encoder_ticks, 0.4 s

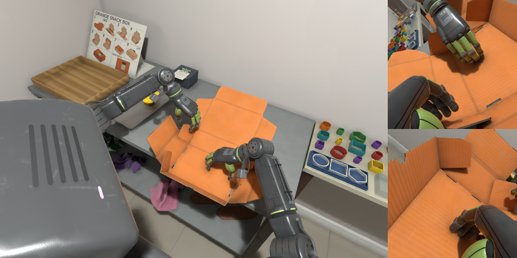R joints 57 25 -53 79 85 -79 -50, 506 -57 857, 0 1 -100, -2 100 1, 73, tips 16 2 124, 21 88 126, 4 91 125, -12 91 121, -27 91 109. L joints 73 26 -54 55 94 -86 -62, 593 150 929, 1 0 -100, -8 100 0, 32, tips 15 -23 124, 21 -70 125, 4 -70 125, -12 -71 122, -28 -73 109. Torso joints 382. Base. Camera 24 -178 1564, 63 32 -70, 50 -86 6
2701,2330,1450,2951,3013,1149,1483,73,16,2,124,21,88,126,4,91,125,-12,91,121,-27,91,109,2882,2339,1432,2672,3113,1073,1343,32,15,-23,124,21,-70,125,4,-70,125,-12,-71,122,-28,-73,109,382,0,0,2048

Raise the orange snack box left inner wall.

2685,2330,1445,2938,3011,1157,1465,71,15,4,124,21,90,126,4,90,125,-12,91,121,-28,93,108,2883,2317,1429,2658,3105,1079,1342,19,15,-30,124,21,-63,125,4,-64,125,-12,-63,122,-28,-64,109,381,0,0,2048
